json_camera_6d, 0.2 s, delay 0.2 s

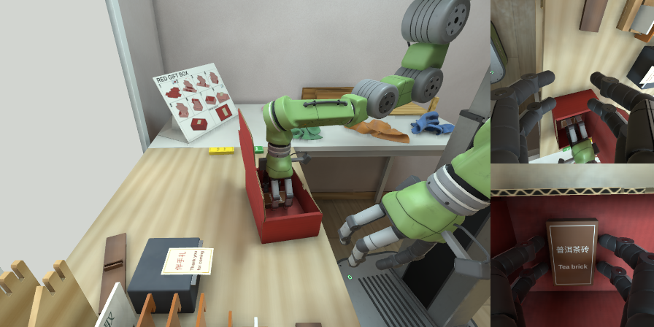R 90 99 729, 1 86 52, 18 51 -84, 62, tips 18 -39 146, 18 39 146, -18 39 146, -18 -39 146. L 195 142 403, -37 68 64, -93 -21 -32, 40, tips 18 28 147, 18 -28 147, -18 -28 147, -18 28 146. Base. Camera 1258, -1 -86 -51
{"right": {"position": [0.090, 0.099, 0.729], "rotation": [0.984, -0.099, 0.147, 0.177, 0.506, -0.844], "gripper": 0.062, "thumb": [0.018, -0.039, 0.146], "index": [0.018, 0.039, 0.146], "middle": [-0.018, 0.039, 0.146], "ring": [-0.018, -0.039, 0.146]}, "left": {"position": [0.195, 0.142, 0.403], "rotation": [0.085, 0.708, -0.702, -0.925, -0.205, -0.320], "gripper": 0.040, "thumb": [0.018, 0.028, 0.147], "index": [0.018, -0.028, 0.147], "middle": [-0.018, -0.028, 0.147], "ring": [-0.018, 0.028, 0.146]}, "base": [0.000, 0.000, 0.000]}

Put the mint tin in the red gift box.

{"right": {"position": [0.091, 0.079, 0.717], "rotation": [0.984, -0.098, 0.148, 0.177, 0.505, -0.845], "gripper": 0.063, "thumb": [0.018, -0.040, 0.146], "index": [0.018, 0.039, 0.146], "middle": [-0.018, 0.039, 0.146], "ring": [-0.018, -0.040, 0.147]}, "left": {"position": [0.195, 0.143, 0.403], "rotation": [0.086, 0.707, -0.702, -0.926, -0.204, -0.319], "gripper": 0.040, "thumb": [0.018, 0.028, 0.147], "index": [0.018, -0.028, 0.147], "middle": [-0.018, -0.028, 0.147], "ring": [-0.018, 0.028, 0.147]}, "base": [0.000, 0.000, 0.000]}
